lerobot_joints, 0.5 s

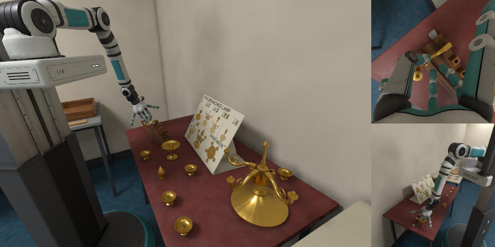R joints -87 76 86 -93 15 -127, 161 586 85, 28 29 -92, 57 -82 -8, 26, tips 0 -21 147, 111 -37 131, 13 17 147, -12 17 146, -112 -36 129. Torso joints 898. Base. Camera 629 -553 544, -15 91 -40, 99 14 -7
{"j1.pos": -86.6, "j2.pos": 76.2, "j3.pos": 86.1, "j4.pos": -92.6, "j5.pos": 15.2, "j6.pos": -126.9, "grip.pos": 16, "thumb_x.pos": 0.0, "thumb_y.pos": -20.9, "thumb_z.pos": 146.8, "index_x.pos": 111.3, "index_y.pos": -36.5, "index_z.pos": 130.5, "middle_x.pos": 12.6, "middle_y.pos": 17.3, "middle_z.pos": 146.6, "ring_x.pos": -12.1, "ring_y.pos": 16.8, "ring_z.pos": 146.4, "little_x.pos": -112.4, "little_y.pos": -36.2, "little_z.pos": 129.2, "t1.pos": 897.7, "forward.pos": 0.0, "left.pos": 0.0, "turn_left.pos": 0.0}

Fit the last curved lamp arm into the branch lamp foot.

{"j1.pos": -85.5, "j2.pos": 81.9, "j3.pos": 79.3, "j4.pos": -89.5, "j5.pos": 14.9, "j6.pos": -131.2, "grip.pos": 17, "thumb_x.pos": 0.0, "thumb_y.pos": -21.4, "thumb_z.pos": 146.7, "index_x.pos": 113.4, "index_y.pos": -37.2, "index_z.pos": 128.4, "middle_x.pos": 12.6, "middle_y.pos": 17.2, "middle_z.pos": 146.6, "ring_x.pos": -12.5, "ring_y.pos": 17.3, "ring_z.pos": 146.2, "little_x.pos": -112.6, "little_y.pos": -36.3, "little_z.pos": 128.9, "t1.pos": 897.7, "forward.pos": 0.2, "left.pos": -0.1, "turn_left.pos": 0.0}
